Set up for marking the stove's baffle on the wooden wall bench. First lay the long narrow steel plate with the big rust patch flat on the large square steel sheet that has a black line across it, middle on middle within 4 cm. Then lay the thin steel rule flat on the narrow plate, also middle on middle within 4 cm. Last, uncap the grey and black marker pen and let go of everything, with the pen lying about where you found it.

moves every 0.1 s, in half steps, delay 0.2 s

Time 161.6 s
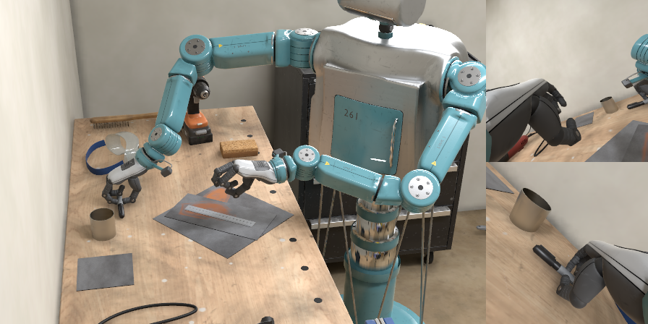C528 R415758662483598496404483480000t518535605i519557608m506544569e467675728 L485724624426567493558570542017t517476607i517430608m506457574e604721616

Rm500500497
R500500500 L500500497
R500496500 L501500493
R500486500i505478483m500501498 L501500484499498499500
R500472500 L500500479
R503458497501498499500 L501498472500498497500
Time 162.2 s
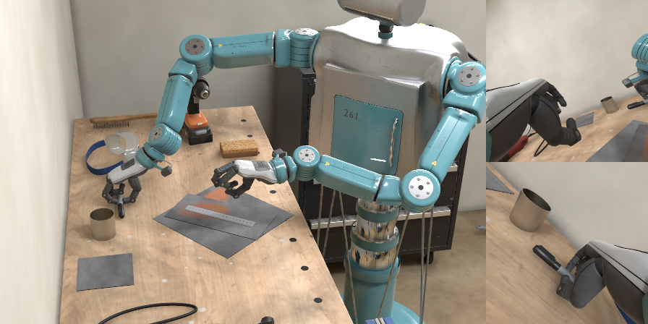C528 R415757662483598496404483480000t518535606i518557608m506544565e467675728 L485724623426567493558570542017t517476607i517430608m506457574e604721615

R511450491503498497500 L502498464501496496500
R523446478505496494500 L502498459501496496500
R539450463509494490500 L501498457498496496500
R555458448513492485500 L502498459498496496500
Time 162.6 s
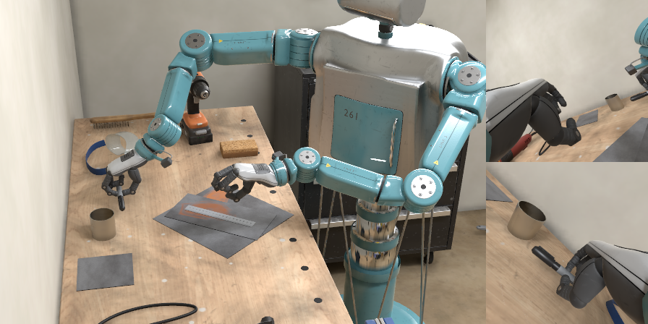C528 R416749662484599497404484479001t518535606i519557608m506545563e467672731 L485724617427568491559568543017t517476607i517430608m506457574e605719613

R570468434515490481500 L502498459500496497500
R577476427516488479500e505474429 L502498459501496496500
R581478422517488478500 L501498460500496494500
R581478422517488478500 L501498463498496496500
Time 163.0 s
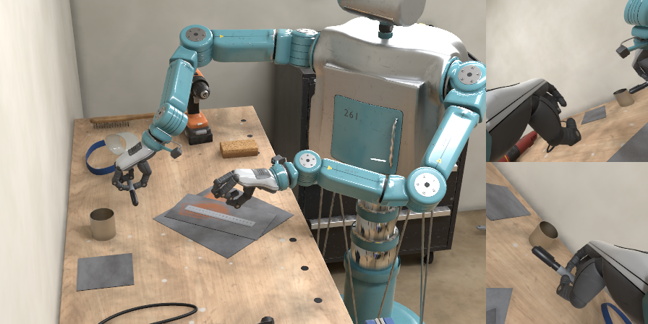C528 R427741652494600504404495473001t518535606i519557608m506545563e467667724 L486724608429570489559567544017t517476607i517430608m506457574e606716610

R581478422517488478500 L500500470500496494500
R580478424517488478500 L495496482500496494500
R580478424517488478500 L491496492500494492500
R578478425516488479500 L489498503500492492500e477482501
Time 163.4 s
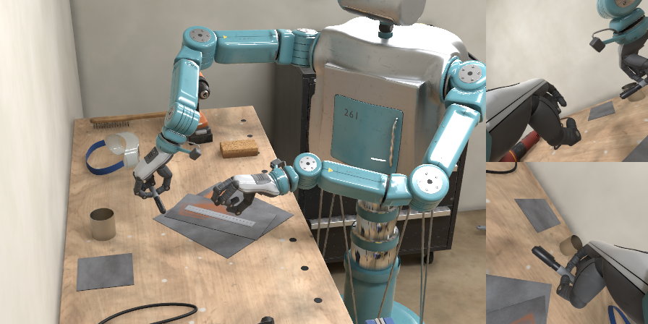C528 R445736636508598517407514465001t518535606i519557608m506545563e470663707 L486724601432573487561565546017t517476607i517430608m506457574e606713607

R574480430515488481500 L488496511500492492500e473484506
R564484441512490484500 L488496513500492492500
R547488456509494487500 L491496510498494493500
R528492474507496493500 L493496507
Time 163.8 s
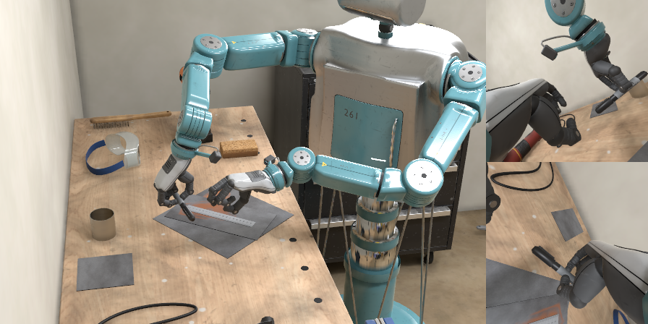C528 R462731621521593530414532460001t518535606i519557608m506545563e478662689 L484723600437576484562561549017t517476607i517430608m506457574e601709607

R514498488503498497500
hold
L500500500501500499500
hold
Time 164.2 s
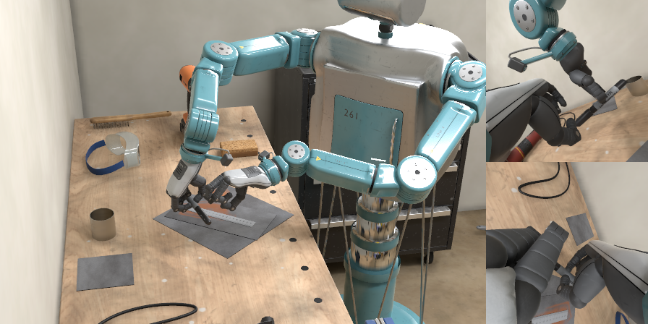C528 R469729615526590536418540459001t518535606i519557608m506545563e483663681 L483722602440578481562560550017t517476607i517430608m506457574e599708609

L500500500
hold
hold
L496508502
L487516502501498501500
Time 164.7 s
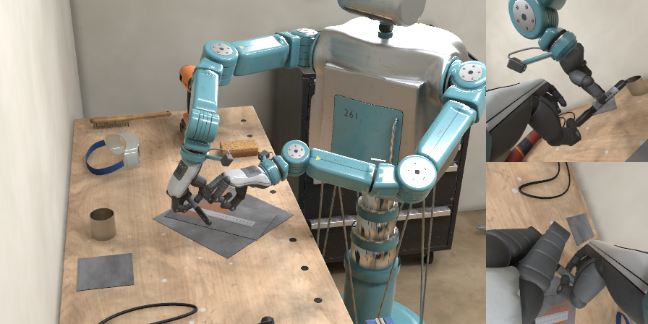C528 R469729615526590535418540459001t518535606i519557608m506545563e483663681 L483722602441578482563559551017t517476607i517430608m506457574e598708609

L479526503e482498514
L473532503503498503500e477488511
L474530498e478482510
L479526497e479482508
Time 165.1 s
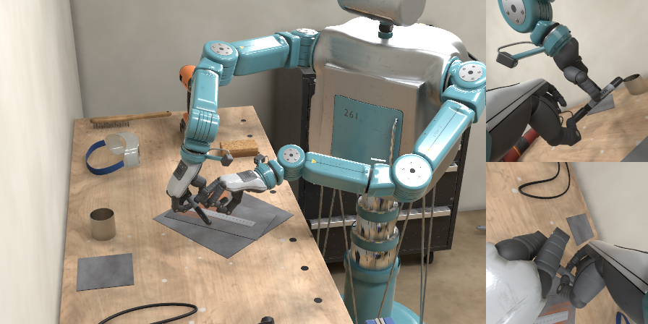C528 R469729615526590535418540459001t518535606i519557608m506545563e483663681 L480727602440578482562559552017t517476607i517430608m506457574e596709611

L486518498e485486505
R500500500 L490512499e490490502
L496504499
hold
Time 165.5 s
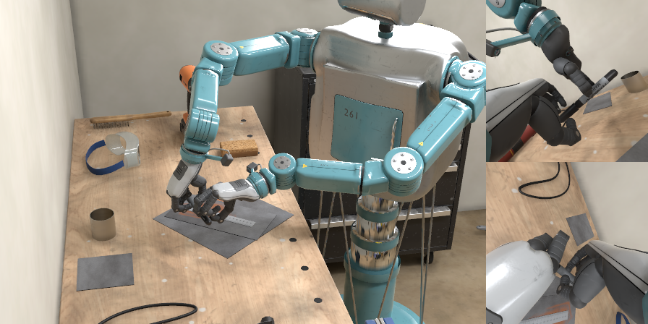C528 R469729615526590535418540459001t518535606i519557608m506545563e483663681 L476732602440578482561559552017t517476607i517430608m506457574e592705612

hold
Lt500498500i500503500
Lt501496500i501505500
hold
Lt500497500i500505500
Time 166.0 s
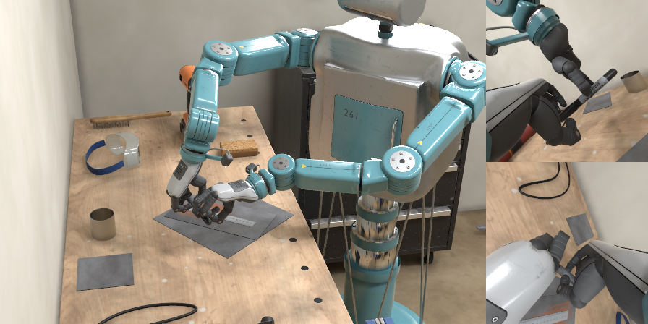C528 R469729615526590535418540459001t518535606i519557608m506545563e483663681 L475732602440578482561559552016t517475607i517431608m506457574e592704612

Lt500498500i500505500
Lt500498500i500505500
Lt500498500i501505500
Lt500497500i500500499
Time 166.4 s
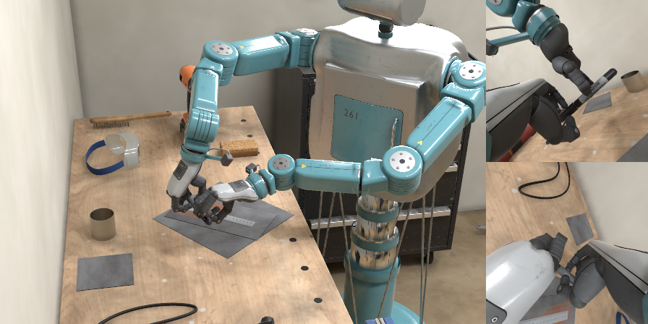C528 R469729615526590535418540459001t518535606i519557608m506545563e483663681 L475732602440578482561559552009t517471607i518437608m506457574e592704612

Lt500497498i501504498
Rt503520489i505478482 Lt501488494i502512493m500500497
Lt502481489i504520488
Lt503479488i505521486m500500497
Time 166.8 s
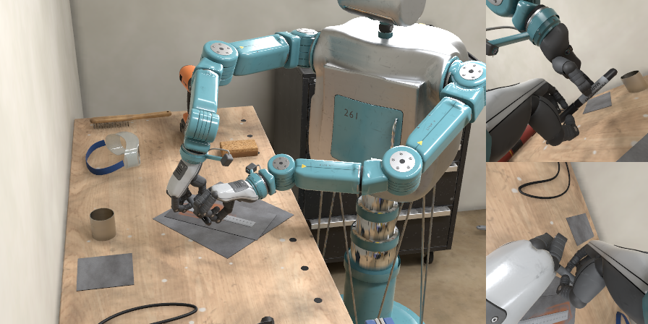C528 R469729615526590535418540459001t518535606i519557608m506545563e483663681 L475732602440578482561559552007t517469606i518438608m506457574e592704612

Lt503478487i505522485m500500497
Li505523485m500500497
Lm500500497
Lm500500497
hold
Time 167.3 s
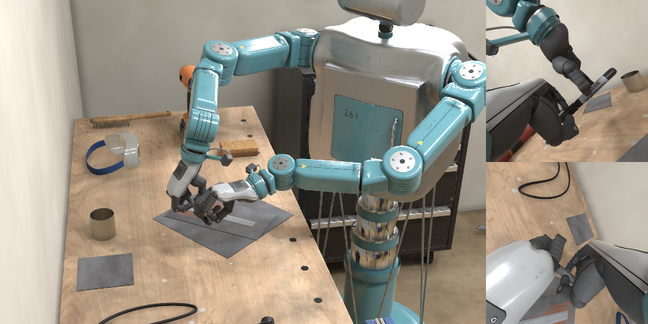C528 R469729615526590535418540459001t518535606i519557608m506545563e483663681 L475732602440578482561559552005t518468606i518439608m506457569e592705612

Lm500500497
hold
Lm500500497
hold
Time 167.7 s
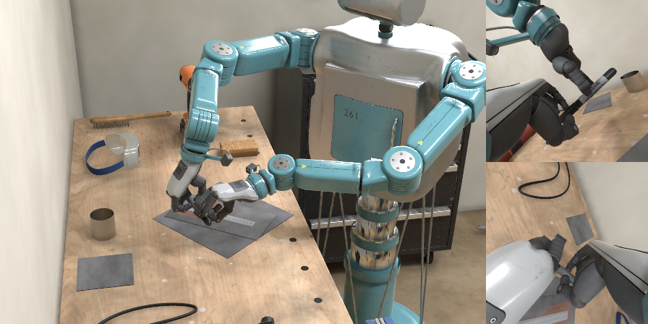C528 R469729615526590535418540459001t518535606i519557608m506545563e483663681 L475732602440578482561559552005t518468607i518439609m506457566e592705612

R499500501 L501502499e498492496
R497498503 L501502496m500499499e500488492
R496498507 L504502493e501490490
R495498509 L505502488e504492490
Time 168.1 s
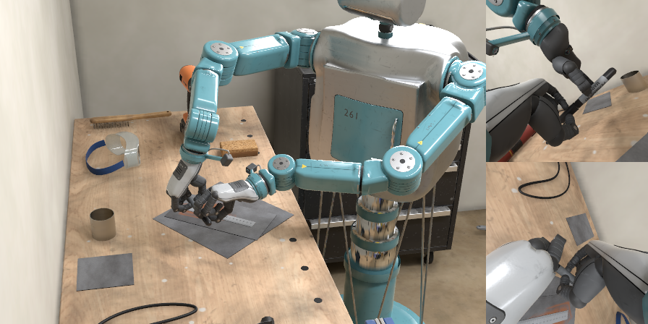C528 R469729615526590535418540459001t518535606i519557608m506545563e483663681 L475732602440578482561559552005t518468607i518439609m506457564e592704612

R492496512 L506504484e504490490
R489496512 L509506481e505488488
R488496513 L510506480e506490487
R488498513 L510506477e508492488
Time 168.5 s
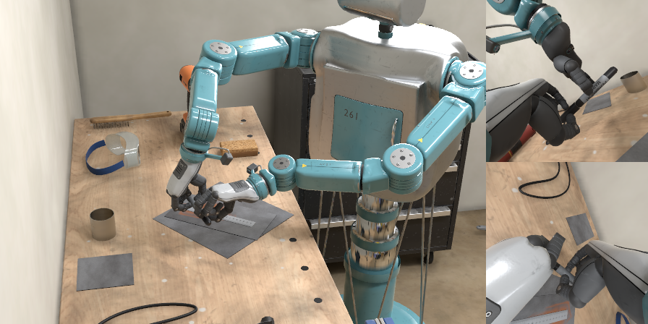C528 R469729616526590535418540458001t519535606i519556608m506545563e482663682 L476732602439578483562559552006t521469607i518440608m506456563e592702610

R496498507 L503500494
Lt499477485m500499500
hold
hold
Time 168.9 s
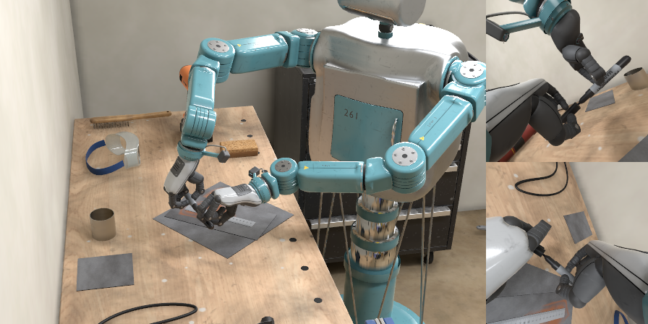C528 R467729618526590535418540458001t519534606i519556608m506545563e481662684 L477733599440578482561559552006t521469607i518440608m506456563e593700608

hold
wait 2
R496500504 L503502497
R492500509 L507504493501500499500
R480502522497502503500 L513508485501500493500
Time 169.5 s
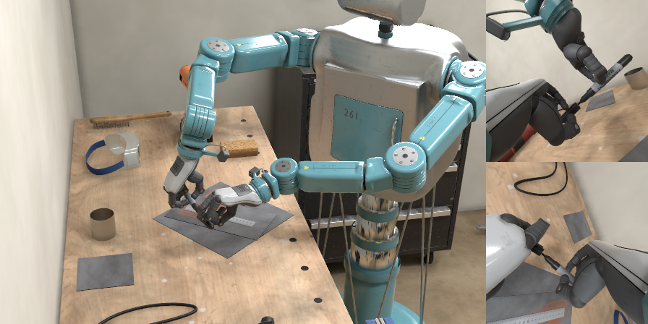C528 R467728618526590535418540459001t519534606i519556608m506545563e481662684 L477733598440578482561559552006t521469608i518440608m506455563e593700608

R468506536495504509500i506478481 L520514478502500486500
R449514551491508513500 L530522473503498479500
R434520561485510516500 L535528470504498471500
R424524569483512519500 L539532468507500466500
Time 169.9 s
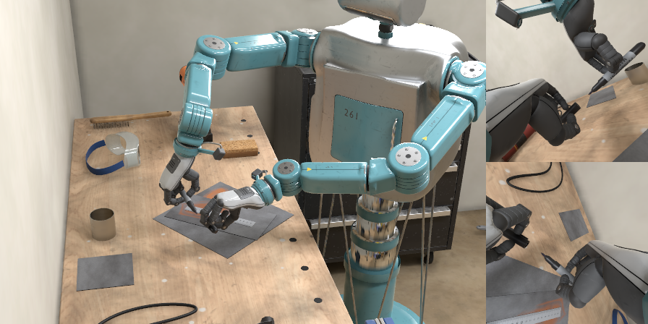C528 R463729623523591533416536459001t519534606i519556608m506545563e478661689 L480734596444581483564556553006t521469608i518440608m506455563e595699606

R420528571483514522500e472500582 L541536467508498461500
R419530572481514524500e476508581 L541538467507498463500t498477485i505522484
R419530572481514524500e481514580 L538538470507498466500e493472493
R417530574481514524500 L530542476506500473500
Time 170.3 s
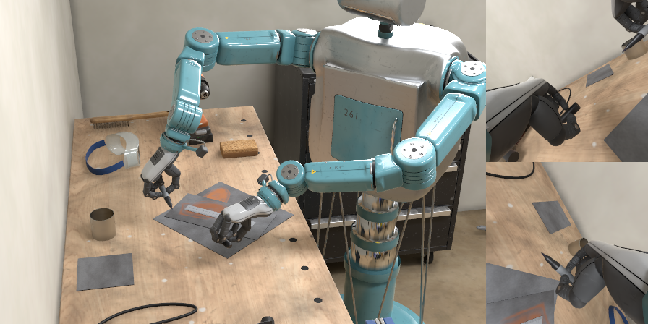C528 R447734636513597521409520463001t519534606i518556608m506545563e470662705 L489742589464592486574537556006t521469608i518440608m506455563e596694602

R419530572481512524500 L520542483503500479500
R423532571483512522500 L512544492
R428534565484512521500 L504538498501500496500
R442540553487510518500 L501530499
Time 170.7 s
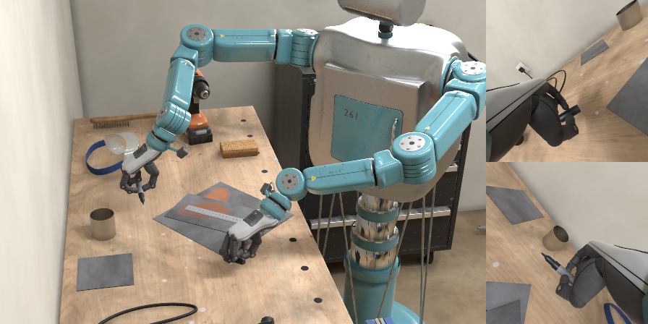C528 R429741650497600507404499471001t519534606i518556608m506545563e467666722 L496751584484598490580519557006t518468608i518440609m506455563e595691602

R457544539491508513500 L500518500
R473544521493504507500 L500510500
R486544509496502504500 L500510500
R496536502
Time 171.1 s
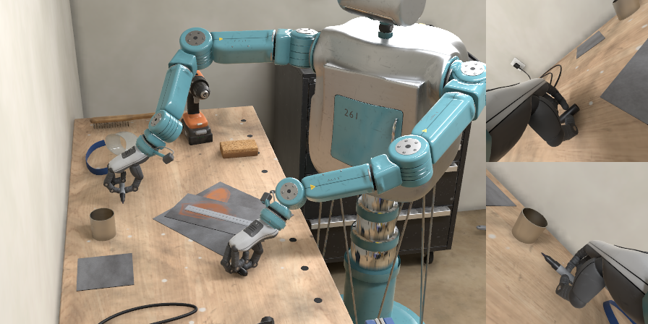C528 R416749661485599498403485479001t519534606i518556608m506545563e467671730 L497756584486598490580517557006t517468608i518439609m506455563e594693603

R500526500
R500514497t502520490
R501508499
hold
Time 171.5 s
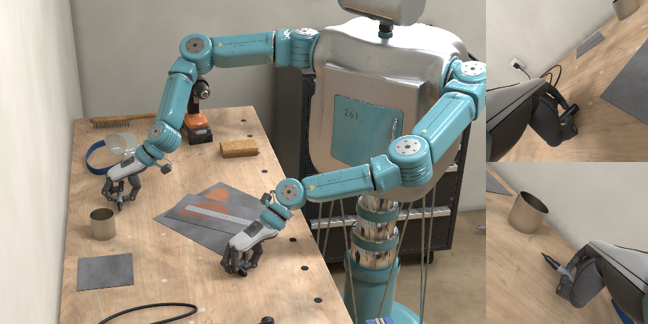C528 R415756663483598496404483480001t519534606i518556608m506545563e467675729 L497756584485598490580518557006t517468607i518439609m506455563e594694604

hold
hold
R499500499 L500500500500500500500
hold
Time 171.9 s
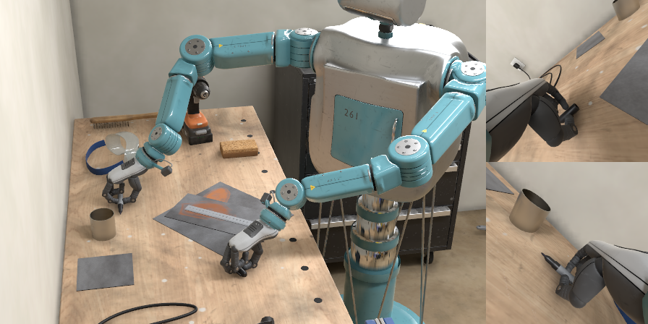C528 R415757663483598496404483480001t519534606i519556608m506545563e467675728 L497756584485598490580518557006t516468607i518439609m506455563e594694604

L499502499
hold
hold
Lt504479487i505524482
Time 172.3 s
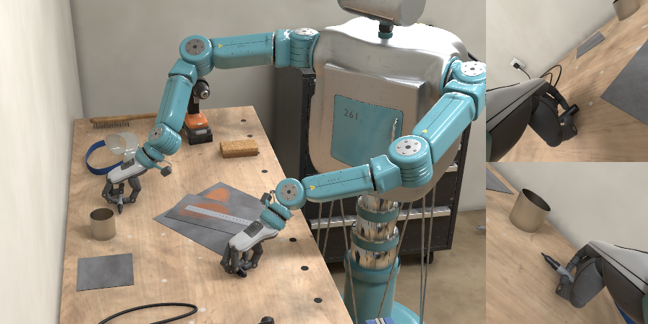C528 R415757662483598496404483480001t519534606i519556608m506545563e467675728 L497756584485598490580518557006t516468606i518439610m506455563e594694603

Rt500510495i503487491 Lt502488494i502514492
Rt499500500i500499500 Lt501500500i500501500
Rt500499500i500501500 Lt500501500i500499500
Rt500498500i500501500 Lt500502500i500498500
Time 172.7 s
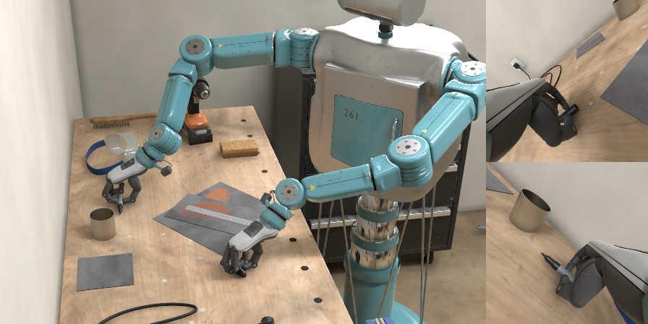C528 R415757662483598496404483480001t519534606i519556608m506545563e467675728 L497756584485598490580518557006t515468606i518438610m506455563e594694604

Rt501497500i500501499 Lt500503500i500497499
Rt501497501i500502499 Lt500504500i500497499
Rt500492501i499510499m500499504 Lt500508500i499492499m500501504
Rt498489500i498513499m500500506 Lt501507500i499492499m500502507
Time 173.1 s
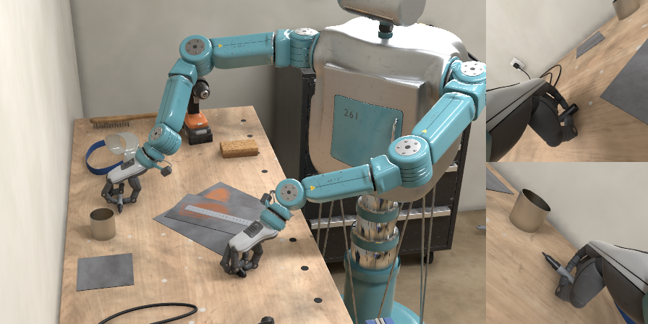C528 R415757662483598496404483480005t518532606i518559609m506545563e467675728 L497757584485598490580517557009t515469606i518437610m506455563e594694604

Rt498493500m500500506 Li499495499m500502507
Ri499505500m500500506 Lm500501507
Rt499501499i500501500m500499505 Lt501500500m500500505
Rm500499504
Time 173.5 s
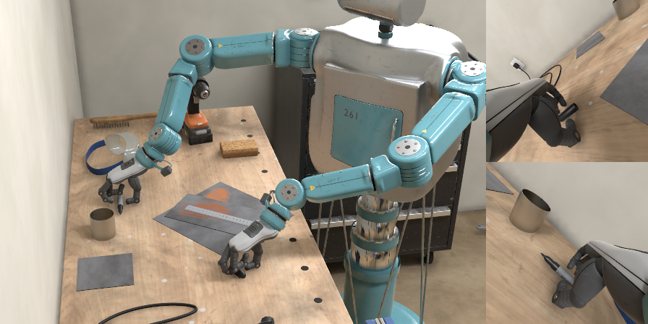C528 R415757662483598496404483480020t517522607i517570607m506544568e467675728 L497757584485598490580518557019t516477606i517429608m506457569e594694604

R499498501 L500498500
R500492500 L501496501
R500476500 L503482500499498499500
R501456501 L504460501
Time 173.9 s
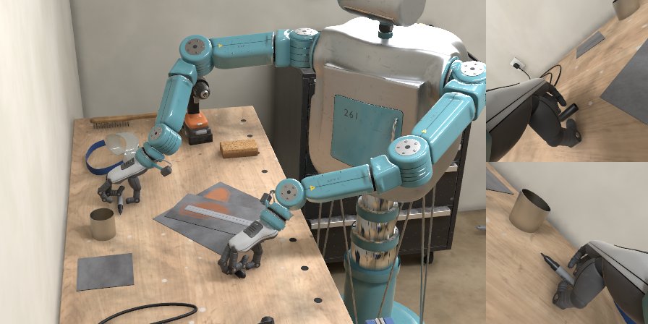C528 R414757662483598496404483480020t517523606i517571607m506543573e467675728 L497756584485598490580518557019t517477606i517429608m506457574e594694604

R509438505t499494501i499506500 L509438505t499505500i499495499
R520424510t498488507i498511506 L519424509t498511506i498489505
R532414515t499489506 L532414515e535452461
R542412519 L542412522e542448460
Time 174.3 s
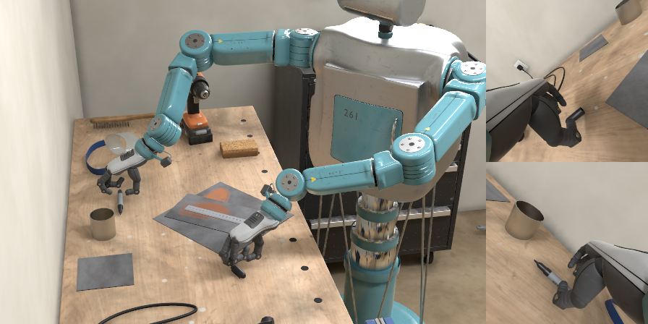C528 R415749663483598496404483480021t516522606i517572608m506543574e467672732 L498749584486598489580518558020t517478606i517428608m506457574e596690601

R545416522t500498501 L545416525t500503502e539452465
R542426522 L542426522t500501501e535460473
R532444515 L532444515
R519468509 L519466509
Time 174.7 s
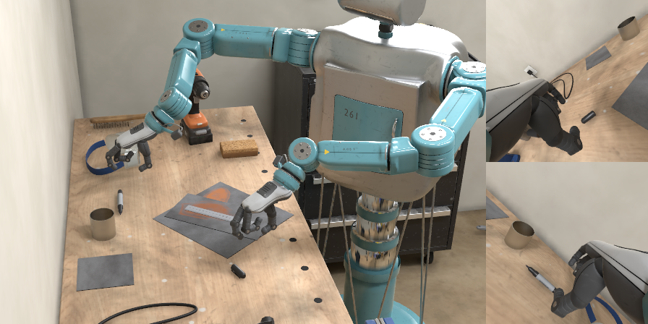C528 R423731667483598496404482480036t515511612i515582613m506543574e469667743 L505731588486598489580518558036t515488612i515418613m506457574e604681593

R507486504 L507484504
L501496501
R500498500
hold
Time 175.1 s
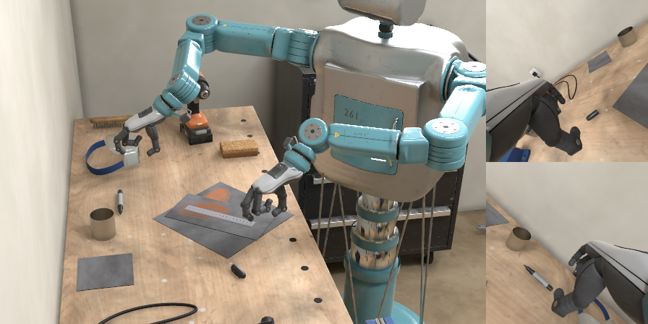C528 R428722669483598496404483480036t515512612i515582613m506543574e470666748 L510723591486598489580518558036t515489613i515418613m506457574e608676590

L500500500
hold
hold
hold
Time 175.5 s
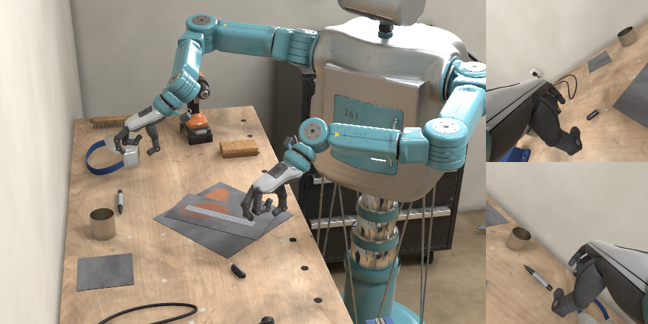C528 R428722669483598496404483480036t515512612i515582613m506543574e470666748 L510723591486598490580517558036t515489613i515418613m506457574e608676590

hold
hold
hold
hold
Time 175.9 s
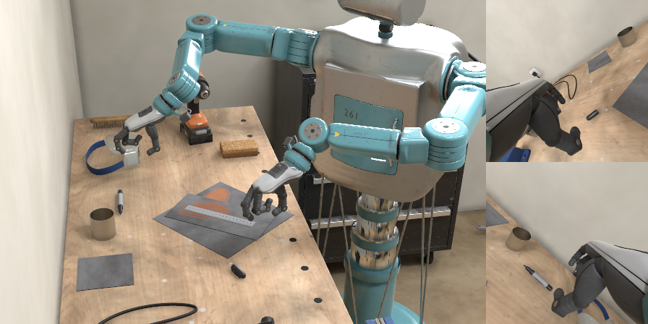C528 R428722669483598496404483480036t515512612i515582613m506543574e470666748 L510722591486598490580517558036t515489613i515418613m506457574e608676590

done
